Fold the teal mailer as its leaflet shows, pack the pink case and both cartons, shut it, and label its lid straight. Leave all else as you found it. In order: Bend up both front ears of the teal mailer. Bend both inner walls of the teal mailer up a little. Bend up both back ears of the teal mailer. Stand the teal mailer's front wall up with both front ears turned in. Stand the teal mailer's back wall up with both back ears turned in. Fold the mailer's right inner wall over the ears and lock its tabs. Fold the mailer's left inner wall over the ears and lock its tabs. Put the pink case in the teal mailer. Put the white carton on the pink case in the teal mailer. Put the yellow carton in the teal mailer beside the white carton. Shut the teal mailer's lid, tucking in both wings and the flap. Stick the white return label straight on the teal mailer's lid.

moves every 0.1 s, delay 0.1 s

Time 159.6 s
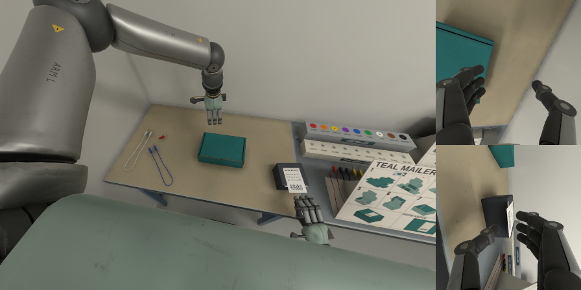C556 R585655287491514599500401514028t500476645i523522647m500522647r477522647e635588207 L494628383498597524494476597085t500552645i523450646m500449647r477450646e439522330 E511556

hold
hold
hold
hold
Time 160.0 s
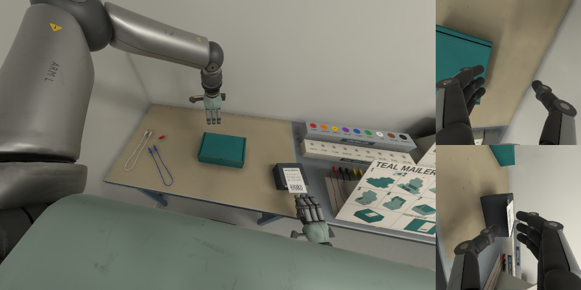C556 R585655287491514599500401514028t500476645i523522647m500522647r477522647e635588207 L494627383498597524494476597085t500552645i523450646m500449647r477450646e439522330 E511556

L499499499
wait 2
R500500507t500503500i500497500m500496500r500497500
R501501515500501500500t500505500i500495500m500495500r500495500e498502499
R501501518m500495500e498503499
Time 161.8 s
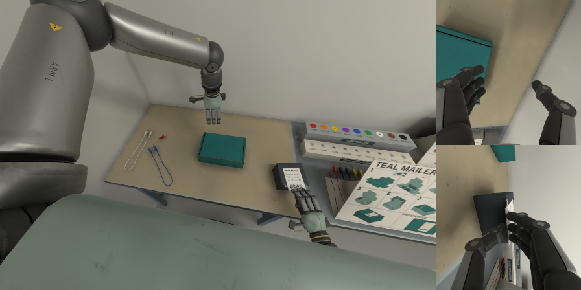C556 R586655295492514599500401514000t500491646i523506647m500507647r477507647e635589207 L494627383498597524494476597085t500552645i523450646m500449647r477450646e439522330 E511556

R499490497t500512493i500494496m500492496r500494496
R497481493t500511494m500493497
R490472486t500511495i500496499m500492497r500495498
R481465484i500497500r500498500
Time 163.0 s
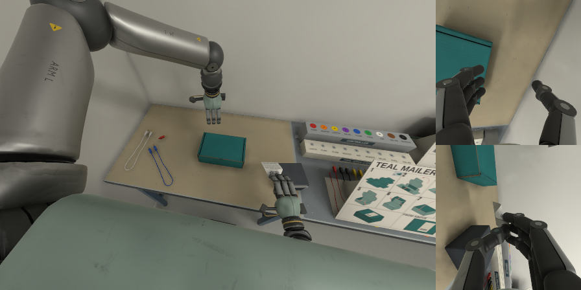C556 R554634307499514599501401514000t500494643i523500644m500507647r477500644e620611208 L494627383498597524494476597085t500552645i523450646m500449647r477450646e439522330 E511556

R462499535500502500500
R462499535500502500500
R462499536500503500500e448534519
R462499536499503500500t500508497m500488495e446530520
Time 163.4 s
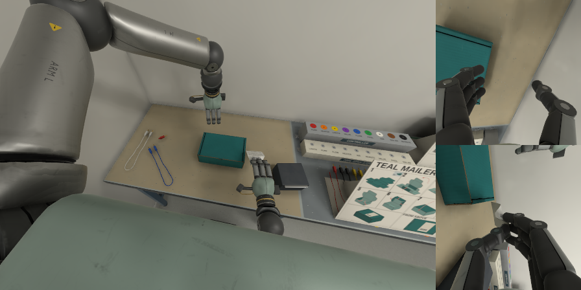C556 R538634323504513599501401513000t500494643i523500644m500507647r477499644e599628216 L494627383498597524494476597085t500552645i523450646m500449647r477450646e439522330 E511556

R462500535499502500500
R463500534500502500500
R464501530499502500500
R465504523497502501500
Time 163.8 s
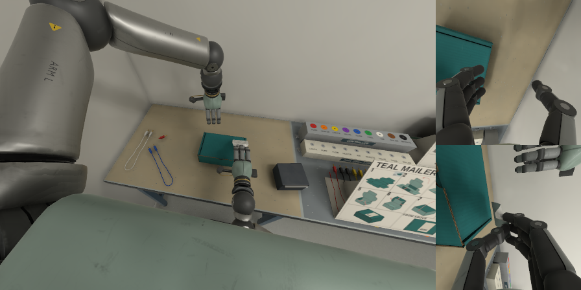C556 R522635339508515599502401515000t500494644i523500644m500507648r477499644e576636227 L494627383498597524494476597085t500552645i523450646m500449647r477450646e439522330 E511556

R467507516496501501500i500499499m500487494r500499499
R471508509495500501500e471502514
R483505503
hold
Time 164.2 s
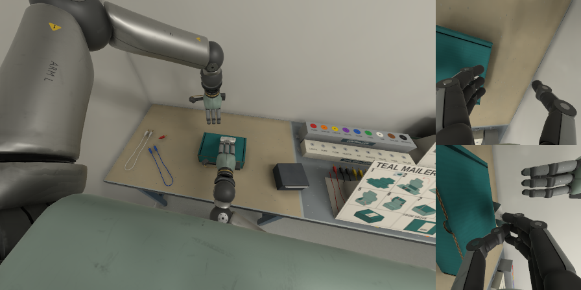C556 R511638344509520597503402520000t500494644i523499643m500507648r477499643e563637233 L494627382499597524494476597085t500552645i523450646m500449647r477450646e440522330 E511556

R501500499
hold
hold
hold
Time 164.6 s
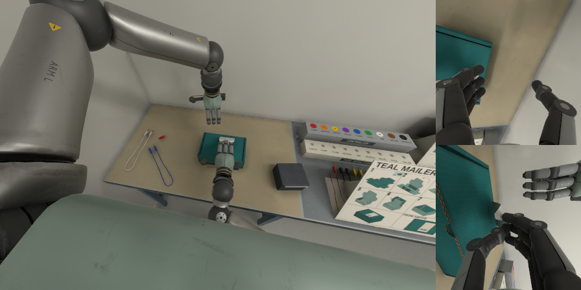C556 R510638344508521597503402520000t500494644i523499643m500507648r477499643e563637233 L494627382499597524494476597085t500552645i523450646m500449647r477450646e439522330 E511556

R501499499
R502500499
hold
hold
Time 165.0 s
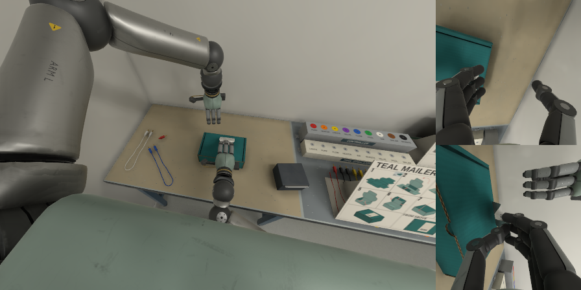C556 R511638344508521597503402520000t500494644i523499643m500507648r477499643e564637232 L494627382499597524494476597085t500552645i523450646m500449647r477450646e439522330 E511556

hold
R500500499498500500500 L505502498
R501501500497501500500 L509504498
R501502501497501501500m500486493 L510505498
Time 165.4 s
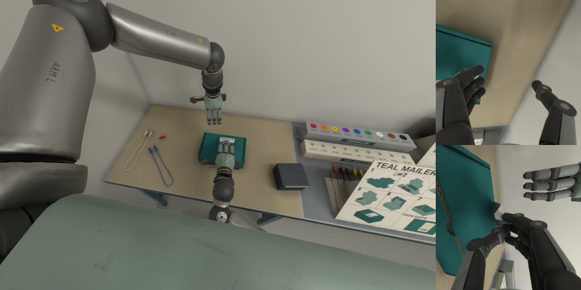C556 R511639344509523597504403523000t500494644i523499643m500507648r477499643e563637233 L496628382499597524494476597085t500552645i523450646m500449647r477450646e441523330 E511556

R501503500496501501500 L511505498
R500506498495500501500 L519509494
R499508496495500501500 L527514489
R500509495494500501500 L530517487
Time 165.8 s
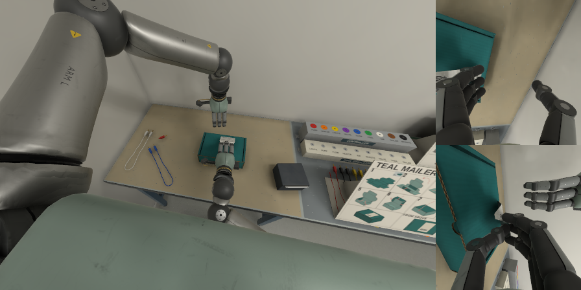C556 R511642344509530595505405529000t500494644i523499643m500507647r477499643e561637232 L504633380498597524494476597085t500552645i523450646m500449647r477450646e448526331 E511556

R500509495492500502500 L527520487
R499508495491500502500 L518526488
R499507496491500502500 L509528490
R499504497494500501500 L502518493
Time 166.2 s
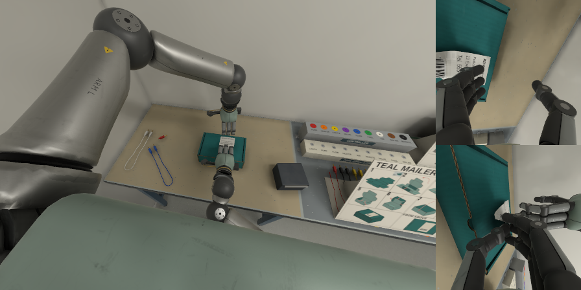C556 R511646342508542590508409541000t500494644i523499643m500507647r477499643e558638231 L512644376498597524494476597085t500552645i523450646m500449647r477450646e455534332 E511556

hold
hold
L500499499
Rt500505498m500489495 L500500499
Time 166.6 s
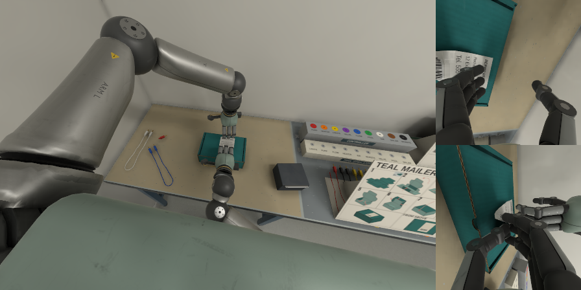C556 R511647342508544590508410543000t500494644i523499643m500507647r477499643e558638231 L512646375499597524494476597085t500552645i523450646m500449647r477450646e456535333 E511556

R501499498t500502499m500496498 L500504497
R501499497t500499500m500501500 L500508496
Ri500501500r500501500 L500510496e505504500
R500499498t500499500i500502500m500501500r500502500 L500511497e505505500
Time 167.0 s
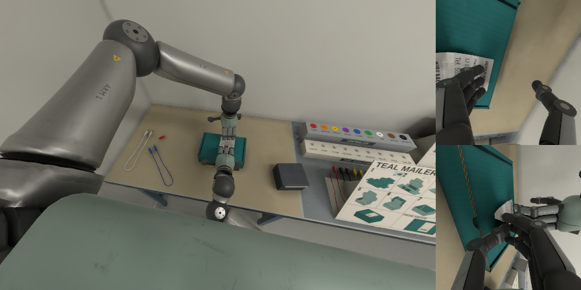C556 R511647341508544590508410543000t500493644i523499643m500508648r477499643e558638231 L512649374499597524494476597085t500552645i523450646m500449647r477450646e457536333 E511556

Rt500498500m500501500 L500511498
R500499498t500496500i500504501m500503500r500504501 L500511498
R499500495t500492500i500509502m500506500r500509502 L500511499
R498500492t500488499i500514502m500509499r500514502e495501491 Li500498501
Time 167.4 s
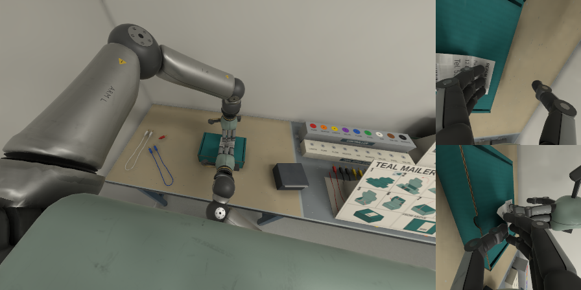C556 R511647341508544590508410543006t500487645i523503644m500511648r477503644e558638231 L512651374499597523494477597084t500552645i523451646m500451646r477451646e458538334 E511556

R497499489t500486499i500516502m500510499r500516502e492501486 Lr500498501
R499497486500499501500t500489498r500513502e497500483 L500508499504500500500i500497501
R509491479502493503500t500493497i500508501m500504500 L500506497510500500500m500499501e498506501
R521487473505488505500 L499503496517499501500e496509502
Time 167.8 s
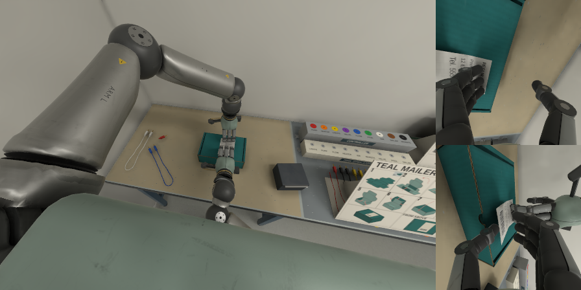C556 R512645336504542591508409542031t500472646i523518646m500520647r477518646e562638224 L513650373499597525495475597087t500552645i523445646m500448646r477447646e457538333 E511556

R531487473506485506500t500502498 L499501497520499502500i500504502m500501501r500502501
R536490481505484506500t500505500r500501500 L499501497520500502500i500504502m500501501
R537493485505485505500t500506501 L499501497519500501500i500504502m500501501r500502501
R535494487505486505500 L498501497518500500500i500504502
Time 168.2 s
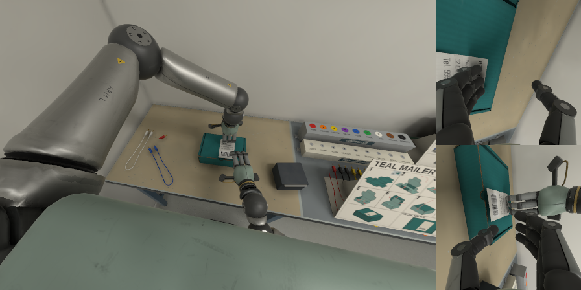C556 R525641328480534592506407535028t500475644i523520646m500520647r477520647e600627218 L512648372497588547495453588085t500552645i523448646m500449647r477449647e457538334 E511556

R531495488503488504500 L496502490514500500500i500504501
R529494490501492503500 L493504480i500502501r500501500
R527493492500494502500 L491504473m500498500
R527493492501494502500 L491503469i500496500m500495499r500496499
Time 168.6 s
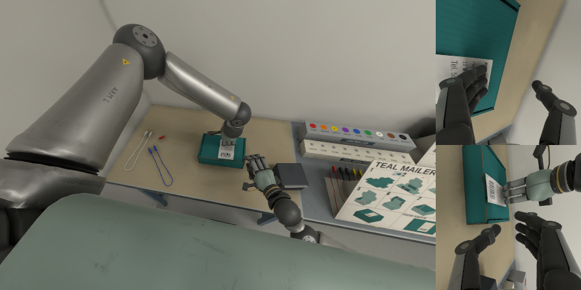C556 R538638322466530589506406534025t500478645i523520646m500520647r477520647e624607214 L510648364497582557495443582080t500553645i523455648m500455648r477454647e459538332 E511556

R527494491501495502500 L492503468i500494500m500493499r500495500
R527495491500495502500 L493503468i500493499m500492499r500494499e510501498
R527494492500495502500 L494504469t500499500i500491499m500491499r500493500
R526494493501495502500 L493502472499500500500i500490499m500491499
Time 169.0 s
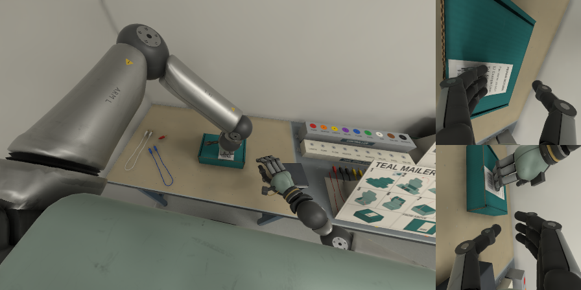C556 R550636319458529586506406534025t500478645i523520646m500520647r477520647e637588213 L508648352497582558495442581082t500553645i523454647m500453647r477453647e462538332 E511556

R516497495 L488486482496500500500i500490499m500491499r500493500
R505498498 L481467495493500500500i500491499m500492499r500493499
L469463508491500500500i500499500m500500501r500499500
L458470514489500499500i500503500m500503501r500502500
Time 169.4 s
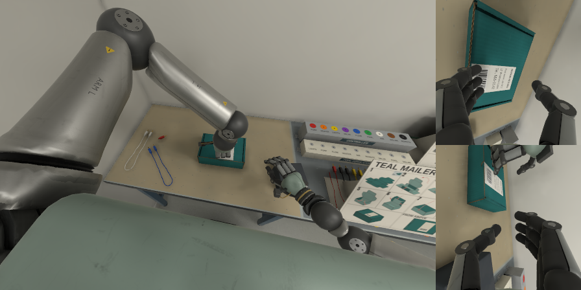C556 R554635317455528585506406534025t500478645i523520646m500520647r477520647e639581213 L500637349497587550495450587089t500552645i523445646m500445646r477446646e448529332 E511556

L453475516487500499500i500504500m500505501r500503500e428480491
L453475517487500499500e433483485
R500500499 L454475517488500499500i500502500m500502500e440488482
L456477516489500500500r500501500
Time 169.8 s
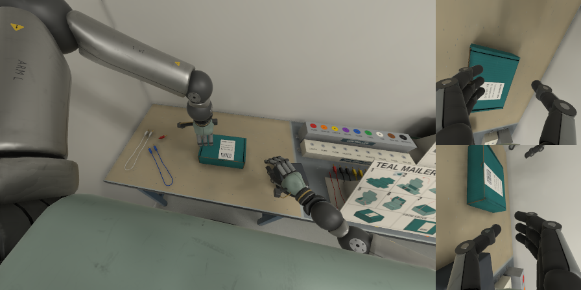C556 R555635317455528585506406534025t500478645i523520646m500520647r477520647e640581213 L481627356498595532494468594085t500552645i523449646m500449647r477449646e419521326 E511556

L472485510493500500500
L490495503
hold
L501500499500500500500
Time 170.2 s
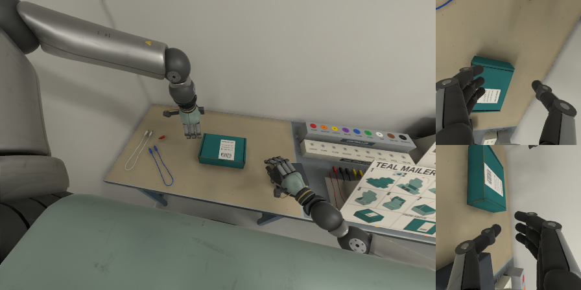C556 R555635317455528585506406534025t500478645i523520646m500520647r477520647e640582213 L473623359499597526494474596085t500552645i523449646m500449647r477449646e411520323 E511556

hold
hold
hold
R498499499
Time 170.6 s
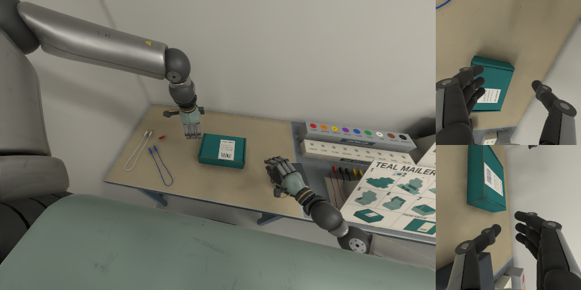C556 R555635317455528585506406534025t500478645i523520646m500520647r477520647e640582213 L473623359499597526494474596085t500552645i523449646m500449647r477449646e411520323 E511556

R498499499
hold
L499499499
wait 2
R505489499t500497500i500504500m500504500r500504500 L493489500t500503500i500497500m500497500r500497500
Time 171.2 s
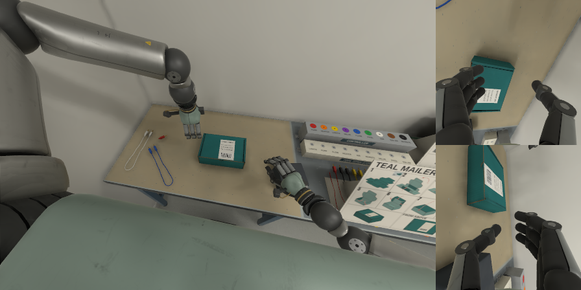C556 R554635317455528585506406534025t500478645i523520646m500520647r477520647e640582213 L473623359499597526494474596085t500552645i523449646m500449647r477449646e411520323 E511556

R511478498t500493500i500508500m500507500r500508500 L487478501t500507500i500493500m500493500r500493500
R513473497t500490500i500511500m500510500r500511500 L485473501t500510500i500490500m500490500r500490500
R512475497t500488500i500512500m500512500r500512500 L486475500t500512500i500489500m500489500r500489500
R507485498t500487500i500512500m500512500r500512500 L491485500t500513500i500488500m500488500r500488500
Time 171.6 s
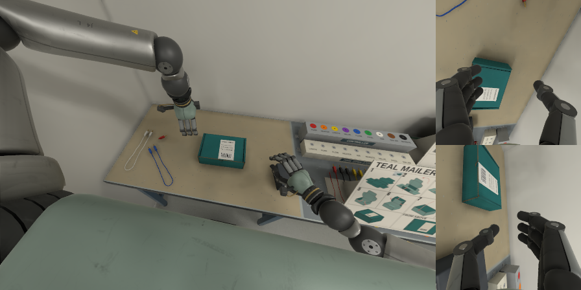C556 R559626316455528585506406534038t500471645i523528646m500527647r477528647e644569213 L469615359499597526494474596099t500559645i523442647m500442647r477442647e404516318 E511556

R502495499t500487500i500512500m500512500r500512500 L497495500t500510500i500490500m500488499r500489500
Rt500487500i500512500m500512500r500512500 Lt500512500i500492501m500489500r500489500
Rt500487500i500512500m500512500r500512500 Li500493500
Rt500487500i500512500m500512500r500512500 Lm500497500r500497500
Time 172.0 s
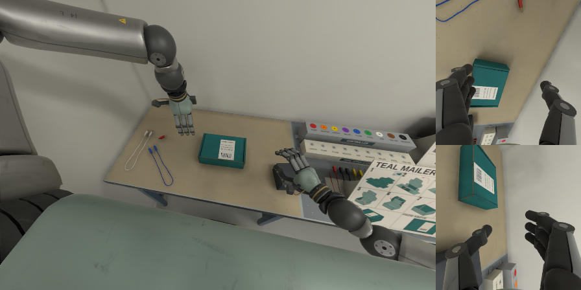C556 R560624316455528585506406534066t500458645i523541647m500541647r477542647e644567213 L467612359499597526494474596126t500572645i523429647m500427646r477427647e404516317 E511556

Rt500487500i500512500m500512500r500512500
Rt500487500i500512500m500512500r500512500
Rt500487500i500512500m500512500r500512500
R500500499t500485500i500512500m500512500r500512500
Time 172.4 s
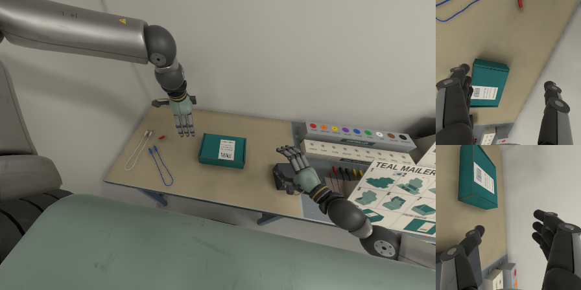C556 R560624316455528585506406534094t500444645i523555647m500555647r477556647e644567213 L467612359499597526494474596126t500576645i523426646m500426647r477426647e404516317 E511556

Rt500487500i500512500m500512500r500512500
Rt500487500i500510500m500511500r500511500
Rt500491500i500509500m500509500r500509500
hold
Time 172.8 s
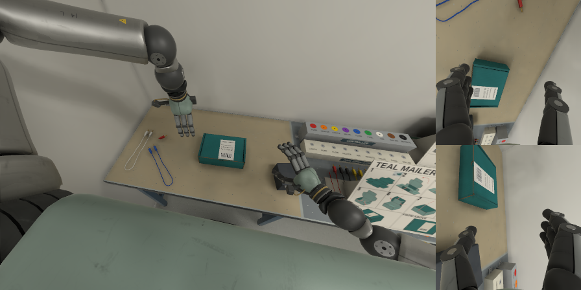C556 R561624316455528585506406534124t500428645i523570647m500570647r477571647e644567213 L467612359499597526494474596126t500576645i523426646m500426647r477426647e404516317 E511556

Rm500502500r500502500
hold
hold
hold
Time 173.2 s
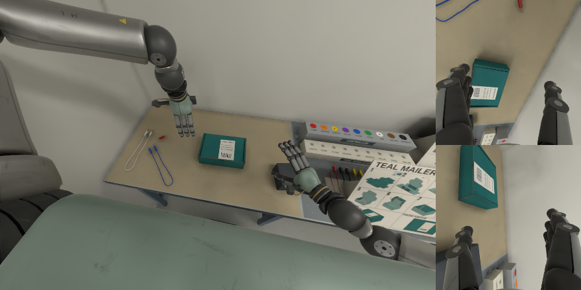C556 R561624316455528585506406534126t500425645i523574647m500574647r477574647e644567213 L467612359499597526494474596126t500576645i523426646m500426647r477426647e404516317 E511556

hold
hold
hold
hold
